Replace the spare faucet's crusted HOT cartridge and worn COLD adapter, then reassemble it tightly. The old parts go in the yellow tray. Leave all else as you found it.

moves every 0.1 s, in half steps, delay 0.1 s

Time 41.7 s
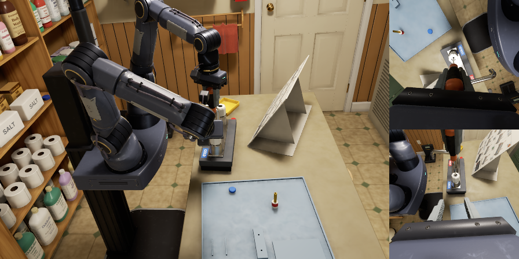C535 R497649455507571570599500490048e426575439 L503647501500600500415500553029e452572558

L498488503500540500500
L500492504500592500500
L500498504500618500500
L500498504500620500500
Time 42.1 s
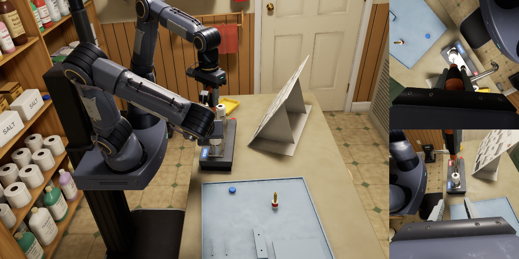C535 R497649455507571570599500490048e426575439 L504646501500600500452500588029e455573561

L500498504500620500500
L500498504500622500500
L501498503500624500500
L501498503500622500500
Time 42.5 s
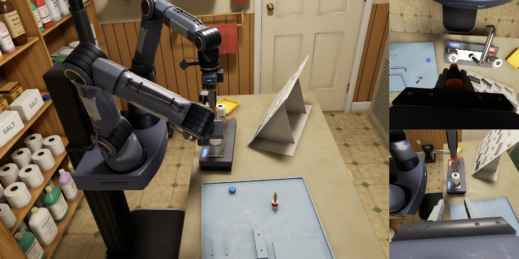C535 R497649455507571570599500490048e426575439 L504646501500600500535500594029e459574565

L502500501500622500500
L500500500500624500500
L500498500500624500500
L500498500500622500500
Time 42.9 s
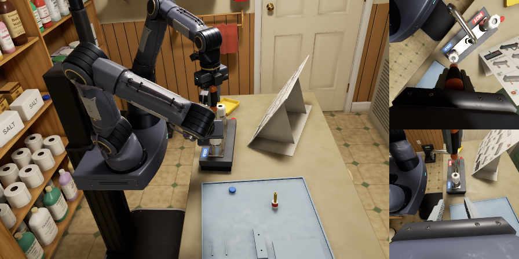C535 R497649455507571570599500490048e426575439 L505646501500600500594500534029e464576567

L498498499500624500500
L498498499500622500500
L497498501500620500500
L497500501500620500500
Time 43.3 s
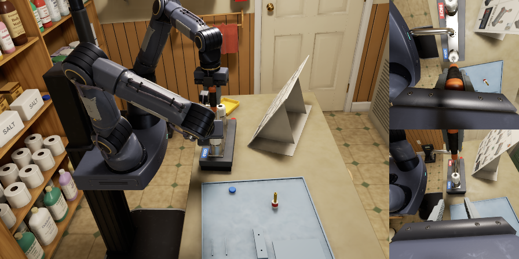C535 R497649455507571570599500490048e426575439 L505646501500600500587500450029e469578570

L496500500500622500500
L496498500500622500500
L495498501500622500500
L496498502498622499500
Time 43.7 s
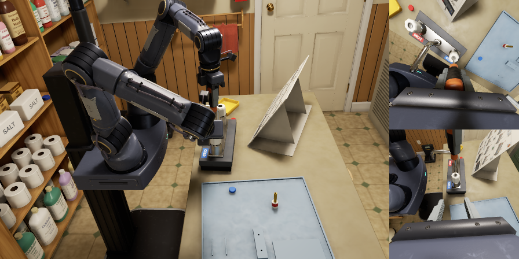C535 R497649455507571570599500490048e426575439 L504646500500600501519501402029e473581572

L496498502498624499500
L496500502500612500500
L496508502500574500500
L496514502
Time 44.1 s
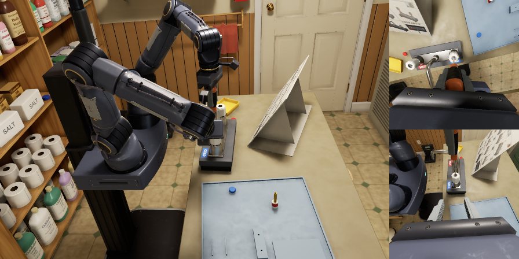C535 R497649455507571570599500490048e426575439 L504647500500600500447500415029e478584574

hold
L496506502500500500500
hold
hold
L499506502499450502500
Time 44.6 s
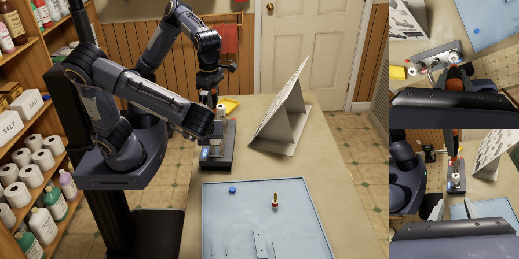C535 R497649455507571570599500490048e426575439 L504647500501600500445500417029e478584574

L501506503499402502500
L501506503500376500500
L501506503502376501500
L500506504500376500500
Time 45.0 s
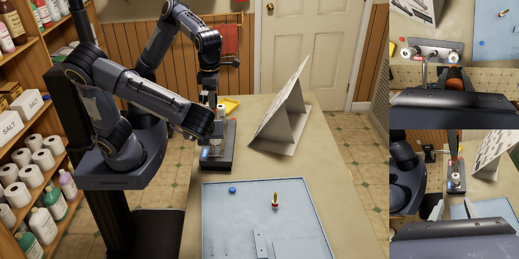C535 R497649455507571570599500490048e426575439 L504647500500600500506500400029e474581572

L500506504500376500500
L500506504500374500500
L500506504500374500500
L499506506500376500500
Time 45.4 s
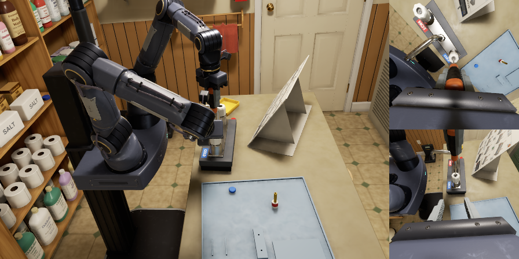C535 R497649455507571570599500490048e426575439 L505647501500600500579500439029e469578570

L497504505500372500500
L497504505500376500500
L497504505500376500500
L497504505500376500500
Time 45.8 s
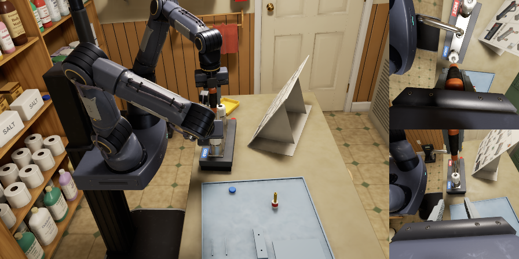C535 R497649455507571570599500490048e426575439 L504647501500600500598500521029e464576567

L495504504500374500500
L495504504500374500500
L495504504500376500500
L495504504500374500500
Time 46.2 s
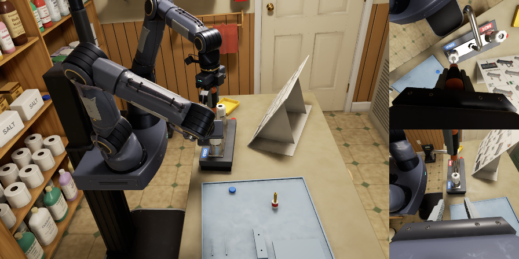C535 R497649455507571570599500490048e426575439 L504647501500600500547500588029e459574564

L496504502502376501500
L496504502502374501500
L495504501502372501500
L495504501500374500500
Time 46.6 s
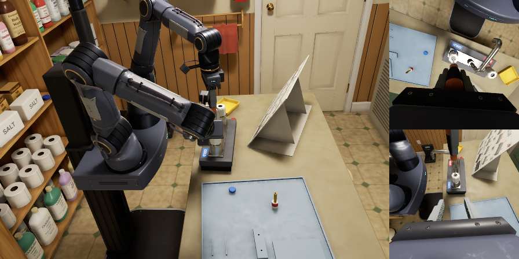C535 R497649455507571570599500490048e426575439 L504647501500600500463500593029e455573561

L495504501500384500500
L496496502502422501500
L496490502502474501500
L497488505502540501500
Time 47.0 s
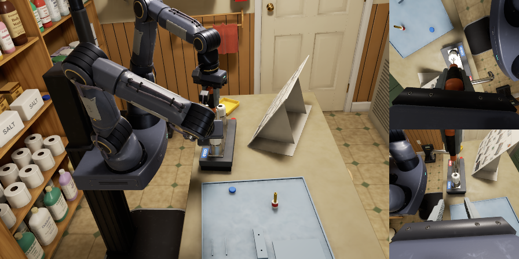C535 R497649455507571570599500490048e426575439 L503647501500600500414500552029e452572558

L499492506500590500500
L501496505500616500500
L500498504500622500500
L501498503500624500500
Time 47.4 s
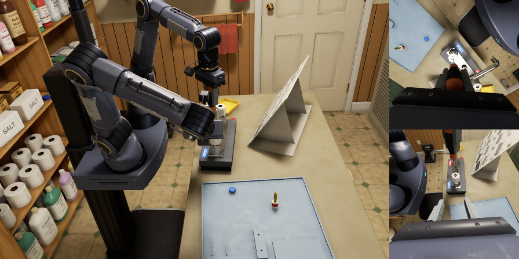C535 R497649455507571570599500490048e426575439 L503646501500600500461500592029e456573562

L501498503499622502500
L501498503500622500500
L501500503500620500500
L499500502500624500500
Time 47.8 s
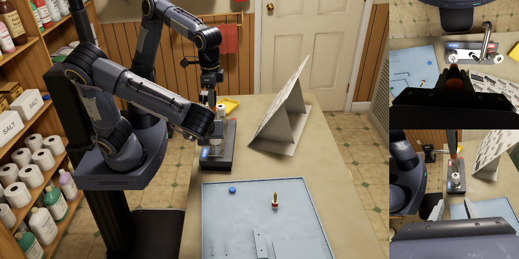C535 R497649455507571570599500490048e426575439 L504646501500600500544500590029e460574565

L500498500500624500500
L500498500500622500500
L500498500500620500500
L500498500500622500500
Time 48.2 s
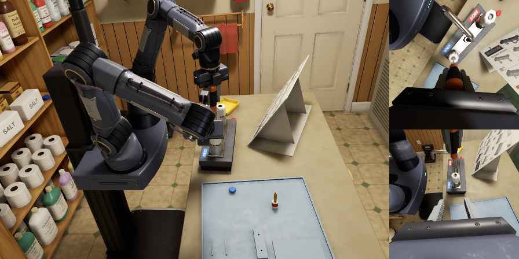C535 R497649455507571570599500490048e426575439 L504646501500600501597500524029e465576568

L500498500500622500500
L498498499500622500500
L497500501500622500500
L496500500500622500500
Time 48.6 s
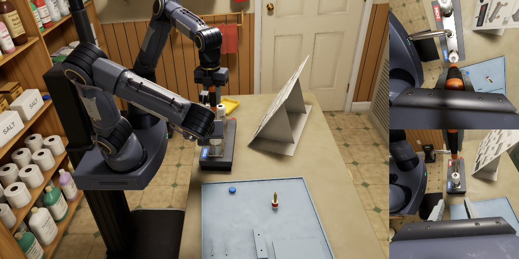C535 R497649455507571570599500490048e426575439 L505646500500600501581500441029e470579570

L496498500499622502500
L496498500499620502500
L496498502500622500500
L495500501498622499500
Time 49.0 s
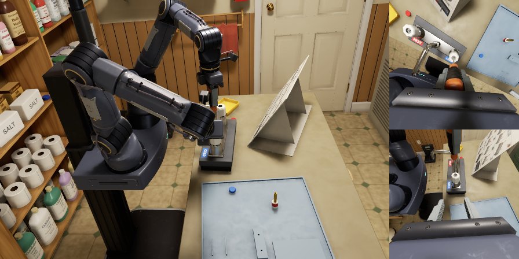C535 R497649455507571570599500490048e426575439 L504646500500600500508500400029e474582572

L495500501498616499500
L496506502500576500500
L498512503500530500500
L498510503
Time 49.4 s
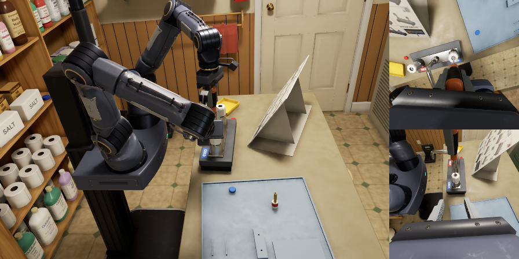C535 R497649455507571570599500490048e426575439 L504647500500600500446500416029e478584574

hold
L496504502500500500500
hold
L499504502500492500500
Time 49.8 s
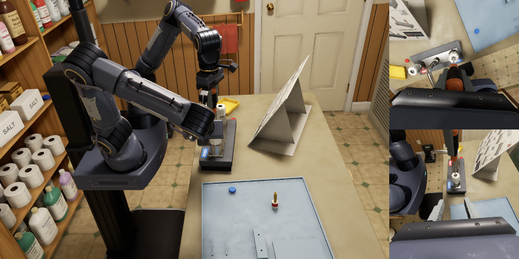C535 R497649455507571570599500490048e426575439 L504647500500600500445500417029e477584574

L499506502500452500500
L499506502500406500500
L501506503500382500500
L501506503500376500500
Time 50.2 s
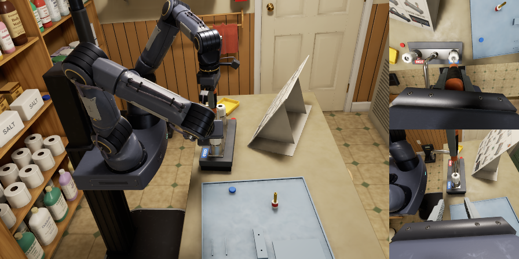C535 R497649455507571570599500490048e426575439 L504647500500600500495500400029e474582573

L500506504500376500500
L500506504500378500500
L500506504500374500500
L500506504500374500500
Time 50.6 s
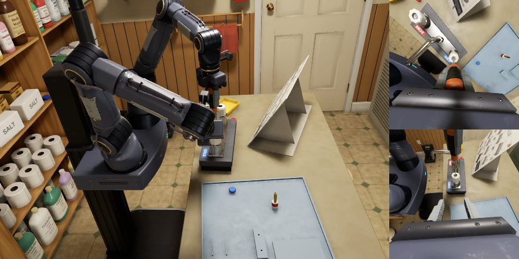C535 R497649455507571570599500490048e426575439 L504647500500600500572500430029e470579570

L499506506500372500500
L499506506500374500500
L497506505500372500500
L497506505500376500500
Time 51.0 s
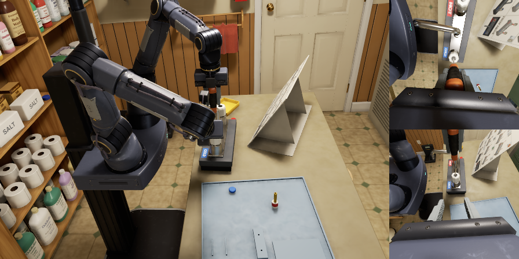C535 R497649455507571570599500490048e426575439 L504647501500600500599500510029e465576568

L497506505500374500500
L495506504500376500500
L495506504502374501500
L495506504502376501500
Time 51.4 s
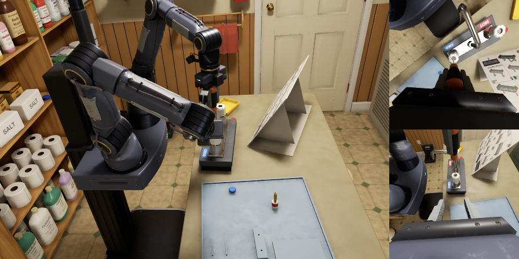C535 R497649455507571570599500490048e426575439 L504647501500600500556500583029e460574565

L495506504500376500500
L493506503500376500500
L495506501500374500500
L495506501502374501500
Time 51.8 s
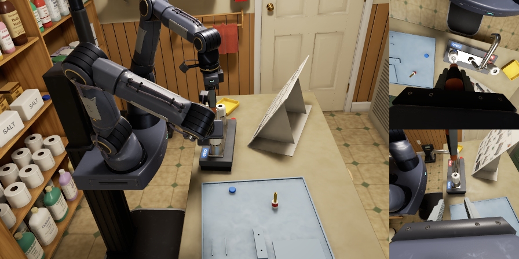C535 R497649455507571570599500490048e426575439 L503647501500600499473501596029e456573562

L497506501502376501500
L496504502500384500500
L496496502500424500500
L496490502500476500500
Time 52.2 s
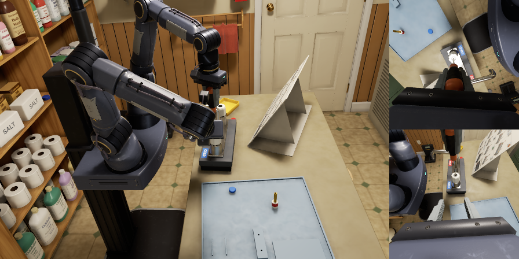C535 R497649455507571570599500490048e426575439 L503647501500600500415501553029e452572558

L498488503502540501500
L499492506500590500500
L499498506500616500500
L500498504500622500500
